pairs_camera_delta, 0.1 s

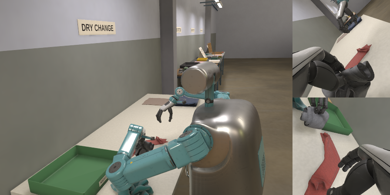R 131 159 1581, -2 97 25, -97 5 -25, 54, tips 15 12 125, 21 81 126, 4 81 126. L -22 265 1328, 6 81 59, -4 59 -81, 4, tips 15 -46 123, 22 -64 124, 4 -67 124. Base. Camera 1539, -5 -96 -26

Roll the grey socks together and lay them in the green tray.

R: position x=+0 y=+0 z=+0 grip=+1 thumb thumb_x=+0 thumb_y=+0 thumb_z=+0 index index_x=+0 index_y=+0 index_z=+0 middle middle_x=+0 middle_y=+0 middle_z=+0 | L: position x=-18 y=-7 z=-18 rotation rx=+0.5 ry=-5.1 rz=-1.5 grip=-4 thumb thumb_x=+3 thumb_y=-22 thumb_z=-11 index index_x=-1 index_y=+14 index_z=-5 middle middle_x=+0 middle_y=+7 middle_z=-2 | base forward=+0 left=+0 turn_left=+0.0
